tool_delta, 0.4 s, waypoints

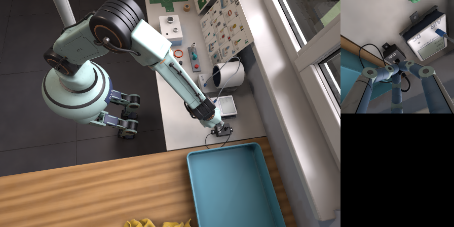R 233 780 237, 43 90 6, 77 -40 51, 3, tips 0 -5 145, 11 4 146, -11 4 146. Base. Camera 913, 3 94 33, 100 -3 0

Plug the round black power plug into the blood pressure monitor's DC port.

R538551527479506524497t500502499i479496489m522495487 B500500500
